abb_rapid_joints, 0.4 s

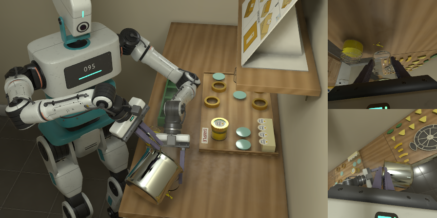R joints 104 22 -77 63 105 -79 -144, 620 -30 311, 26 51 -82, 21 -86 -47, 6. L joints 53 31 -54 100 51 -64 12, 596 41 80, 52 -47 -71, 67 74 0, 65. Torso joints 371. Base. Camera 1497 -656 1290, -63 47 -61, 61 80 -1
T_ROB_R: MoveAbsJ [104.0,21.6,-77.2,62.6,105.4,-78.6,-144.3], vmax, fine, tool0;
T_ROB_R: g_MoveTo 5.8;
T_ROB_L: MoveAbsJ [53.2,30.9,-53.8,99.9,51.1,-63.9,12.5], vmax, fine, tool0;
T_ROB_L: g_MoveTo 64.5;
Set_torso [370.5];
Set_base [0.0,0.0,0.0];

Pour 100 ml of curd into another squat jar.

T_ROB_R: MoveAbsJ [108.3,17.0,-81.0,61.5,103.7,-80.2,-141.9], vmax, fine, tool0;
T_ROB_R: g_MoveTo 0.0;
T_ROB_L: MoveAbsJ [53.1,31.0,-53.7,100.2,51.1,-64.0,12.6], vmax, fine, tool0;
T_ROB_L: g_MoveTo 56.6;
Set_base [-0.2,0.0,0.0];
